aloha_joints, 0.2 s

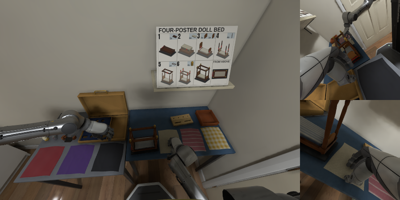R joints -19 12 -31 118 -14 -61 34, 395 -174 21, 0 7 -100, 100 -2 0, 28, tips 15 28 135, 26 72 136, 7 73 135, -11 43 71. L joints 43 78 -73 129 89 -36 -39, 430 252 167, 0 -1 -100, -3 100 -1, 28, tips 15 -29 134, 25 -73 136, 6 -73 135, -11 -74 131. Torso joints 863. Base. Head -4 45. Camera 134 -4 784, 70 -5 -71, -7 -100 0
[0.743, 1.366, -1.269, 2.255, 1.547, -0.635, -0.679, 0.27, 0.015, -0.029, 0.134, 0.025, -0.073, 0.136, 0.006, -0.073, 0.135, -0.011, -0.074, 0.131, -0.338, 0.218, -0.543, 2.057, -0.253, -1.066, 0.590, 0.27, 0.015, 0.028, 0.135, 0.026, 0.072, 0.136, 0.007, 0.073, 0.135, -0.011, 0.043, 0.071, 0.863, 0.000, 0.000, 0.000, -0.069, 0.785]

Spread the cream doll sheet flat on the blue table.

[0.743, 1.366, -1.269, 2.255, 1.547, -0.635, -0.679, 0.27, 0.015, -0.029, 0.134, 0.025, -0.074, 0.135, 0.006, -0.073, 0.135, -0.011, -0.074, 0.132, -0.339, 0.215, -0.544, 2.046, -0.257, -1.056, 0.592, 0.28, 0.015, 0.028, 0.135, 0.026, 0.073, 0.135, 0.007, 0.073, 0.135, -0.011, 0.043, 0.071, 0.863, 0.000, 0.000, 0.000, -0.069, 0.784]
